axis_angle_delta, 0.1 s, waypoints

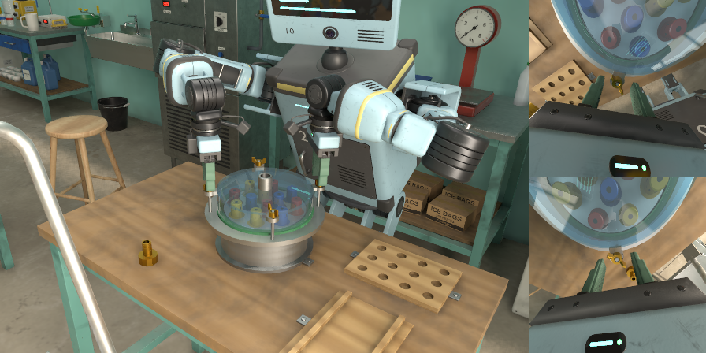R 514 -84 1038, 0 0 -100, 62 79 0, 46. L 324 103 1037, 0 -1 -100, -68 -73 1, 46. Base. Camera 1208 618 1522, -71 -55 -43, -62 79 1

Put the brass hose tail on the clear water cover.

right position: 0.9 -0.5 2.6; rotation: 0.08 0.48 -0.87 0.1; gripper: 6.4
left position: 0.4 1.1 2.8; rotation: -0.93 -0.18 -0.32 0.1
base: 0.0 0.0 0.0
